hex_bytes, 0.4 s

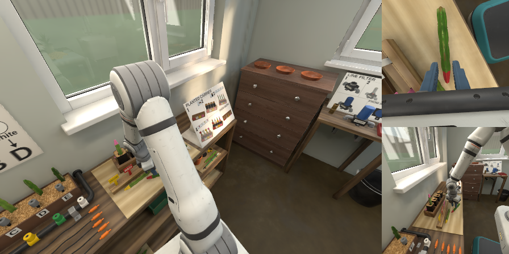R -185 671 470, 19 98 8, 38 0 -92, 24. Camera 730, 0 64 77, 100 0 0

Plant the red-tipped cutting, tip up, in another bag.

8027FD921800800800C72
